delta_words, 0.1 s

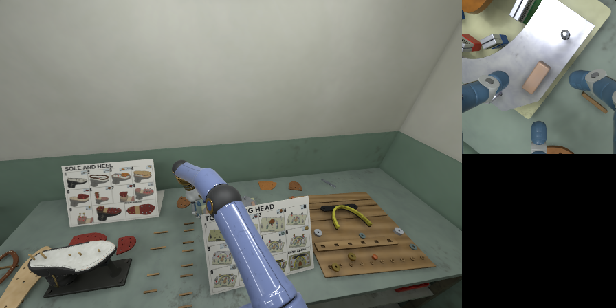R -132 714 600, 28 96 1, -93 28 -23, 68, tips 0 -42 146, 37 21 147, -37 21 147. Base. Camera 807, 0 56 83, 100 0 0

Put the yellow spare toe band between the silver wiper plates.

R up 28 tipaway 0 close 1t500500500i500500500m500500500
